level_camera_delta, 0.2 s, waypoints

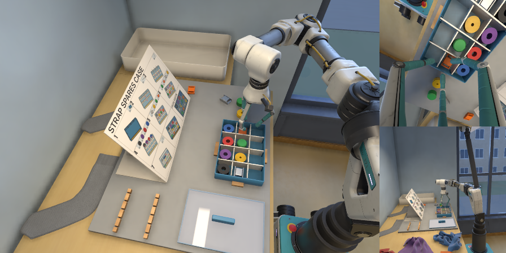R 202 741 586, 1 100 0, -98 1 21, 47, tips 0 -31 198, 26 15 198, -25 14 198. Base. Camera 816, -3 79 61, 100 3 0

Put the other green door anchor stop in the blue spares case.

R503489548500506500504t500498502i502501502m497502502 B500500500
